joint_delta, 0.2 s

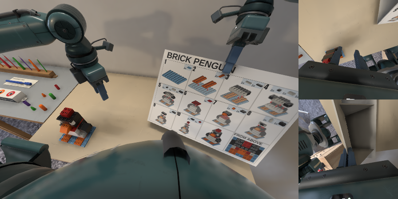R joints 116 34 -108 78 137 -107 -28, 431 -171 299, -48 14 -87, 84 -23 -50, 3. L joints 106 62 -92 128 103 -94 30, 344 228 212, -1 0 -100, -59 -81 1, 39. Torso joints 335. Base. Head 10 50. Camera 105 13 498, 63 11 -77, 17 -99 0

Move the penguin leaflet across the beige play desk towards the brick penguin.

R482453519488488481448497 B500500500
